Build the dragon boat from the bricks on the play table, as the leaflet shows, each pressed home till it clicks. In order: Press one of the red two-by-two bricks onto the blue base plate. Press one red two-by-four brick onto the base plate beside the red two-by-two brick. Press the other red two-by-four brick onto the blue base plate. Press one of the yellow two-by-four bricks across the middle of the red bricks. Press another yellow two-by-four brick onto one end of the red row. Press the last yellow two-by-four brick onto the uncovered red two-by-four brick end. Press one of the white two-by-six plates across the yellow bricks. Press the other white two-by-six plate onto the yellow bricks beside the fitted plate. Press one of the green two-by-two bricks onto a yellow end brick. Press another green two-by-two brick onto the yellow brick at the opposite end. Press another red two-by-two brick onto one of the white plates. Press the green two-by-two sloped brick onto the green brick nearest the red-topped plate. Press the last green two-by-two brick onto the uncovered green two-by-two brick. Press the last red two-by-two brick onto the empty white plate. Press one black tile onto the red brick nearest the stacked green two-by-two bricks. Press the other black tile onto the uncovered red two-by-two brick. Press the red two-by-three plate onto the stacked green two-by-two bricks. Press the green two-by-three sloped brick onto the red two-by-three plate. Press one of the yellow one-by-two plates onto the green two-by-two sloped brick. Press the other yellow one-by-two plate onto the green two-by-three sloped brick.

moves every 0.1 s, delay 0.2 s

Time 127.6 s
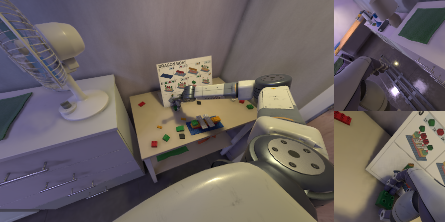C548 R517644389500600500460500592034t515521625i524571626m507569626r490540566l479539560e594562332 L414519259499600494600502504096t515512623i521394624m504394625r487393622l472396602e404481190 E471548

Rt500503499i499499499m500498499
Rt501513497i499496498m499495497r500500499l500500499
Rt502523494i498492497m499490496r500500497l501500497
Rt502528491i498487497m499487495
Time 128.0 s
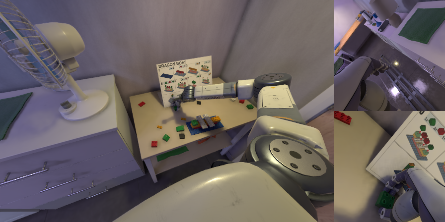C548 R517644389500600500460500592029t515522625i524566626m507566626r490540566l479539560e594561332 L414519259499600494600502504096t515512623i521394624m504394625r487393622l472396602e404481190 E471548

Rr500500497
Ri499487496r500500497l501500497
Rt502525492
R501499500r500500497
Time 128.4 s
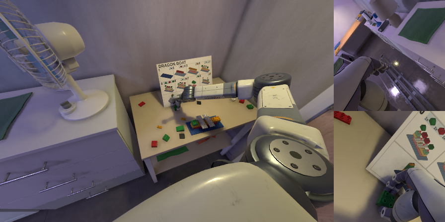C548 R517644389500600500460500592026t515525624i523567626m506566625r490540563l479539557e594561332 L414519259499600494600502504096t515512623i521394624m504394625r487393622l472396602e404481190 E471548

R503491499r500500497l500500498
R507482497
R520476490500501500500
R535477483500502500500r500501498l500501498
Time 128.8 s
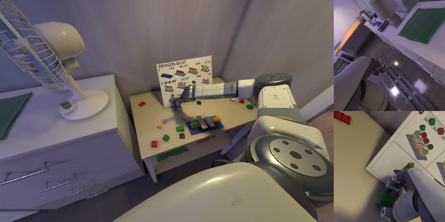C548 R517643389500600500460500592026t515525624i524566625m506566625r490540560l479539554e595560332 L414519259499600494600502504096t515512623i521394624m504394625r487393622l472396602e404481190 E471548

R545480478500503500500
R549483477500503500500
R550486476500503500500r499501499l500501499
R551488476499503500500
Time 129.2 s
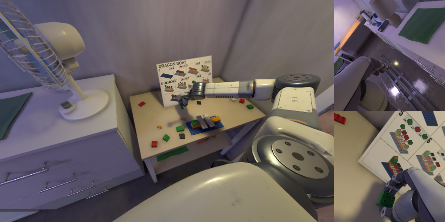C548 R529634383500600500463500593026t515525624i524566625m506566625r491541557l479540552e607556322 L414519259499600494600502504096t515512623i521394624m504394625r487393622l472396602e404481190 E471548

R552490475499503500500
R551492475499503500500r500502499l500501500
R552493475500503500500e524493448
R551495476500503500500e520493446
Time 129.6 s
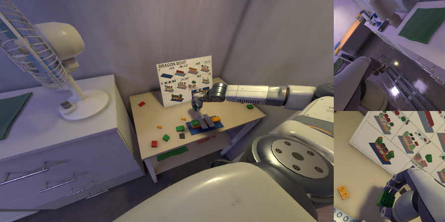C548 R550629374500600500467500594026t515525624i524566625m506566625r490541556l478541551e621552304 L414519259499600494600502504096t515512623i521394624m504394625r487393622l472396602e404481190 E471548

R548499477500503500500
R542502480
R531506485499501500500
R521509491
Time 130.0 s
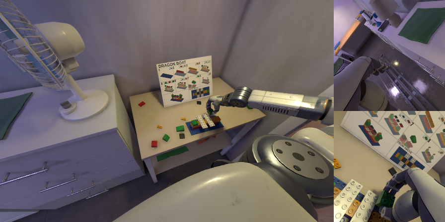C548 R571627364500600500471500596026t515525624i524566625m506566625r490543556l478542551e629549282 L414519259499600494600502504096t515512623i521394624m504394625r487393622l472396602e404481190 E471548

R510508495500501499500
hold
hold
hold
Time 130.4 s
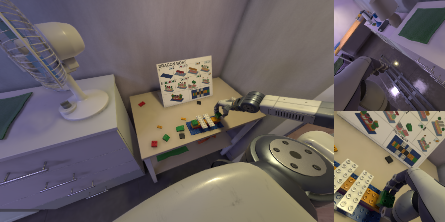C548 R580630359500600500472500596026t515525624i524566625m506566625r490543556l478542551e631546275 L414518259499600494600502504096t515512623i521394624m504394625r487393622l472396602e404481190 E471548

R500504501500499500500
R500507501500498500500
R501508500
R501505500
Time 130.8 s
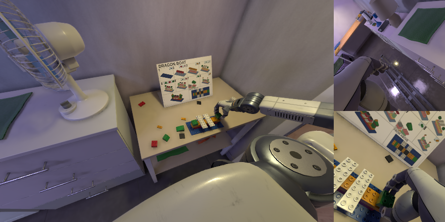C548 R580631359500600500472500596026t515525624i524566625m506566625r490543556l478542551e631546275 L414519259499600494600502504096t515512623i521394624m504394625r487393622l472396602e404481190 E471548

R500503499
R500502498
R501502499
R502501501
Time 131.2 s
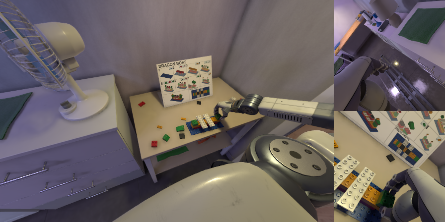C548 R580632359500600500471500596026t515525624i524566625m506566625r490543556l478542551e631547276 L414519259499600494600502504096t515512623i521394624m504394625r487393622l472396602e404481190 E471548

R501501502
R499502502
R498501500
R498501499
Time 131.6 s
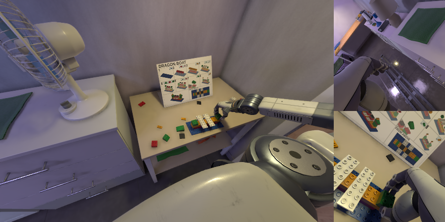C548 R581632359500600500471500596026t515525624i524566625m506566625r490543556l478542551e631547276 L414519259499600494600502504096t515512623i521394624m504394625r487393622l472396602e404481190 E471548

R499502498
R501502498
R501502499
R501502501
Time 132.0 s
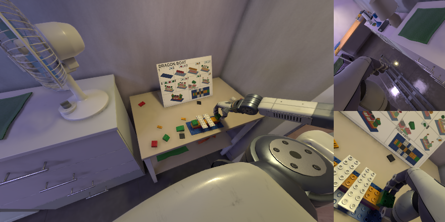C548 R580632359500600500471500596026t515525624i524566625m506566625r490543556l478542551e631547276 L414519259499600494600502504096t515512623i521394624m504394625r487393622l472396602e404481190 E471548

R501505501
R501507500
R502510499
R502511499
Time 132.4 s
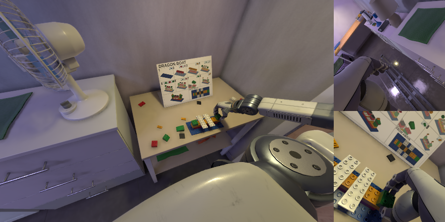C548 R580633359500600500471500596026t515525624i524566625m506566625r490543556l478542551e631547277 L414519259499600494600502504096t515512623i521394624m504394625r487393622l472396602e404481190 E471548

R502510499
hold
R502507499
R502504500e500504499
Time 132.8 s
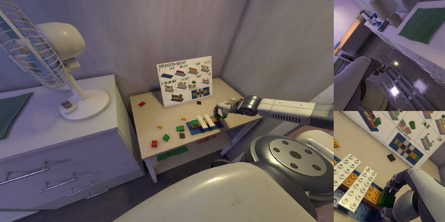C548 R580634360500600501471499596026t515525624i524566625m506565625r490543556l478542551e631547278 L414519259499600494600502504096t515512623i521394624m504394625r487393622l472396602e404481191 E471548

R501504500
hold
hold
hold
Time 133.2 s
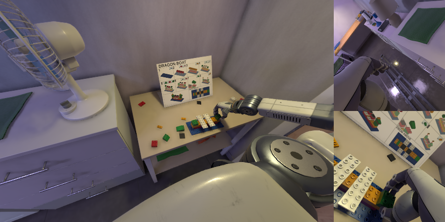C548 R580633359500600501471500596026t515525624i524565625m506565625r490543556l478542551e631547277 L414518259499600494600502504096t515512623i521394624m504394625r487393622l472396602e404481190 E471548

R501503499t502520495i498491498m500491497
R502502499t501507499i499497500m500497499
R501502500t500499500i500501500m500501500
R501501500t500497500i501503500m500503500
Rt500495500i501505500m500505500
R501498500t500489500i500513500m500514500r500498504l501498502
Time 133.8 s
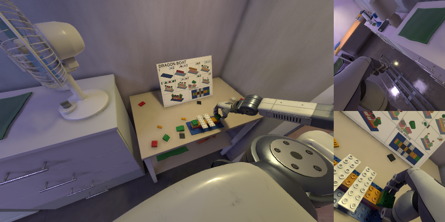C548 R580633359500600500471500596029t515523624i524567625m506567625r490543556l478542551e631547276 L414518259499600494600502504096t515512623i521394624m504394625r487393622l472396602e404481190 E471548

R498489499500499501500t500492500i499510500m500511500l500499503
R493481497500497501500m500507500r500498507l501498506
R478481491500492500500
R463487485500486500500r500500504l500499502
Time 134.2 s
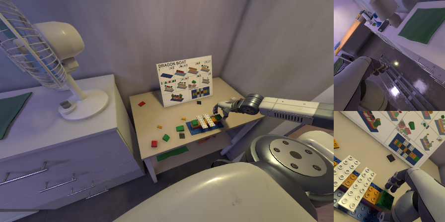C548 R580631359500600500470500595050t515514624i524579625m506579625r490541559l478540553e631547275 L414518259499600494600502504096t515512623i521394624m504394625r487393622l472396602e404481190 E471548

R451492481500482500500r500500502l500500502
R448496480500481500500t500501500r500500502e497504517
R446499479500480500500r500500502e496507522
R448500479500480500500l500500502e494507526
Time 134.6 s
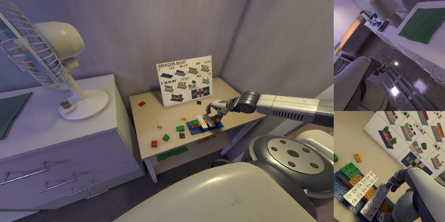C548 R565626352500600500452500588051t515513624i523579625m506580625r490541564l478539557e631545277 L414518259499600494600502504096t515512623i521394624m504394625r487393622l472396602e404481190 E471548

R447501478500480500500e492507531
R446502478500479500500e490509535
R447503479500479501500
R446504479499480501500
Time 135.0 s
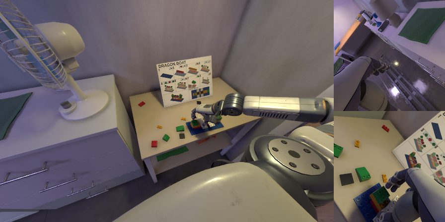C548 R543626344500600500429500571050t515514624i523579625m506580625r490541566l478539560e628548287 L414519259499600494600502504096t515512623i521394624m504394625r487393622l472396602e404481190 E471548

R446505479499480500500
R447505479500480500500
R447506478500480500500
R447506478500480501500
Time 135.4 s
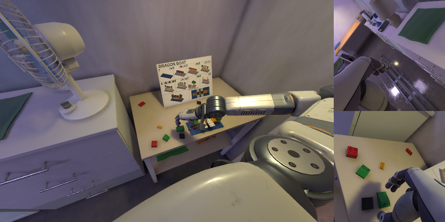C548 R521628335500600500412500548050t515514624i523579625m506580625r490541566l478539560e621553304 L414519259499600494600502504096t515512623i521394624m504394625r487393622l472396602e404481190 E471548

R447508479500480501500e456513546
R447509479500480500500e451514544
R451510481500482500500e451512538
R457511483500484500500
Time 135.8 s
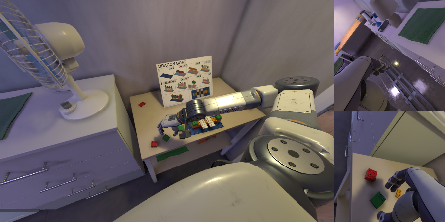C548 R500631326500600500402500521050t515514624i523579625m506580625r490541566l478539560e605559323 L414519259499600494600502504096t515512623i521394624m504394625r487393622l472396602e404481190 E471548

R469512488500488501500
R479512491500492501500
R490509495500496501500
hold
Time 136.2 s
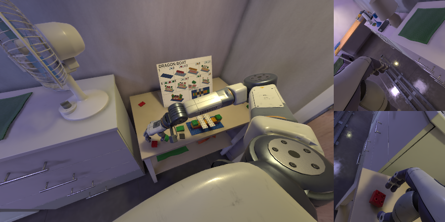C548 R484635320500600500400500501050t515514624i523579625m506580625r490541566l478539560e587563336 L414519259499600494600502504096t515512623i521394624m504394625r487393622l472396602e404481190 E471548

R500500500500500500500
hold
hold
R500510500t500505500i500495500m500495500
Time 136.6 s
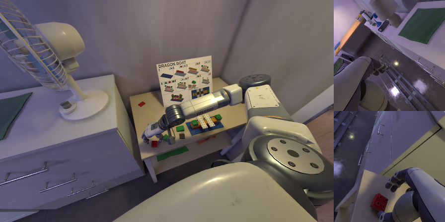C548 R482637319500600500400500498050t515514624i523579625m506580625r490541566l478539560e584565337 L414519259499600494600502504096t515512623i521394624m504394625r487393622l472396602e404481190 E471548

R501518501
R501520500t500505500i500495500m500495500
R500514500t500504500i500495500m500495500
Rt500504500i500495500m500495500
